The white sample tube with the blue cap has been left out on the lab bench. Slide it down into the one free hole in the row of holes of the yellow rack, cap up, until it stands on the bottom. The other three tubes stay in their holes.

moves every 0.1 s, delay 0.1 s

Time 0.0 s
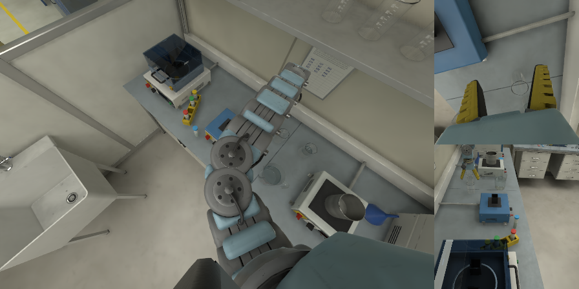C569 R578680369500600500568500573092e547590328

hold
R494501500500502500500
R485500502500505500500
R472500504500509500500
R460500505500513500500
R451501505499516500500
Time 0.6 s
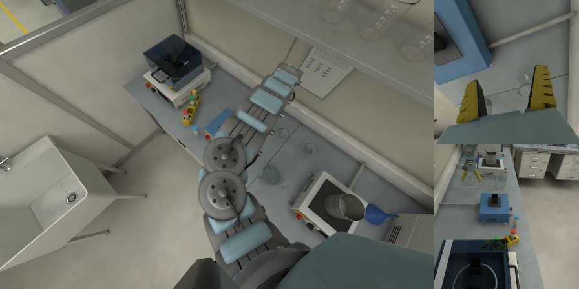C569 R564681371500600500579500561092e538589328

R449501505499518500500
R448501503500518500500
R448501501500518500500
R447501501500518500500
R448501500500518500500
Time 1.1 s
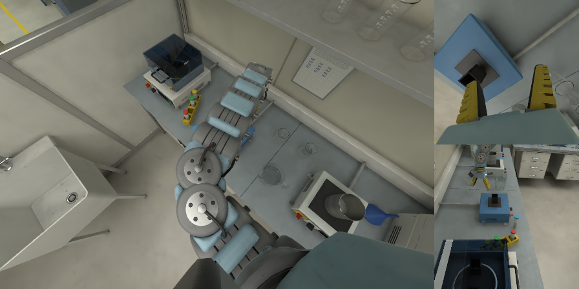C569 R538681372500600500594500533092e517589326

R448502498500517500500e469491499
R448503497500517500500e473485500
R448503495500518501500e474489499
R449503493500518500500e471492496
R450504491500518500500e470496494
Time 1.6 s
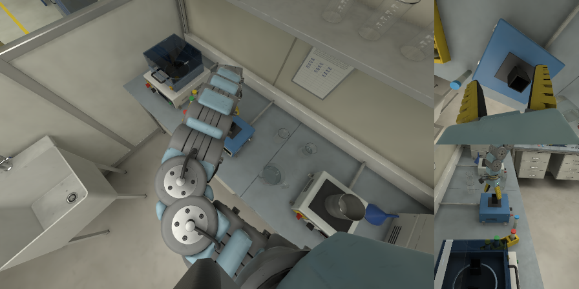C569 R509683370501600500600499499092e499584325

R448505490500518501500e469499493
R449506490500518501500e467503491
R450507489500518500500e464506489
R451510487500518500500
R451512486500517501500
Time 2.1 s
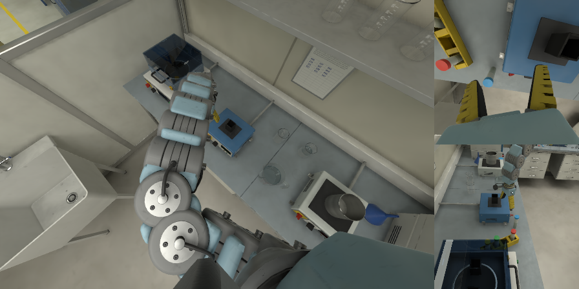C569 R480687364500600500593500464092e480586319

R455516485500517500500
R460521486501517500500
R471522490501512501500
R485519494500505501500
R496512498
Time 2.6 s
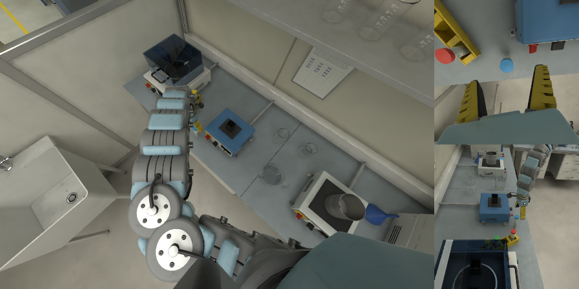C569 R462698358500600500582499443092e466595315

R499505499
hold
hold
R501500501500500500487
R505504504500501500500
